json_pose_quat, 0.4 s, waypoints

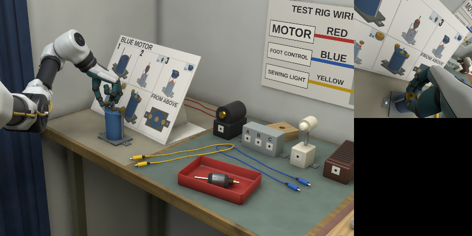R 670 -269 979, 0 0 -100, 44 -90 -1, 12, tips 14 32 125, 25 58 125, 6 59 125, -10 40 59, -21 40 54. Base. Camera -664 -590 1477, 92 7 -38, 8 -100 2
{"arm": {"position": [0.670, -0.269, 0.979], "rotation": [0.002, -0.974, -0.228, 0.001], "gripper": 0.012, "thumb": [0.014, 0.032, 0.125], "index": [0.025, 0.058, 0.125], "middle": [0.006, 0.059, 0.125], "ring": [-0.010, 0.040, 0.059], "little": [-0.021, 0.040, 0.054]}, "base": [0.000, 0.000, 0.000]}

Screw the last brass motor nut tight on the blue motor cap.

{"arm": {"position": [0.670, -0.269, 0.981], "rotation": [0.000, -1.000, -0.022, 0.000], "gripper": 0.000, "thumb": [0.016, 0.038, 0.123], "index": [0.023, 0.055, 0.125], "middle": [0.006, 0.057, 0.124], "ring": [-0.010, 0.040, 0.058], "little": [-0.021, 0.040, 0.052]}}
